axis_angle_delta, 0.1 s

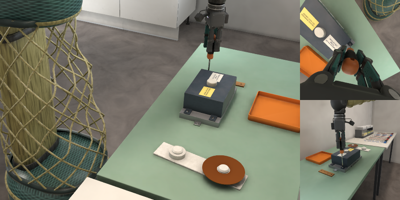R 737 95 1011, 1 0 -100, -54 84 -1, 31. Camera 1088 -1362 1701, -32 78 -54, 92 40 3

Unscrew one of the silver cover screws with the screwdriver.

position: 0.0 0.0 0.0; rotation: 0.02 0.01 -1.00 25.0; gripper: 2.1
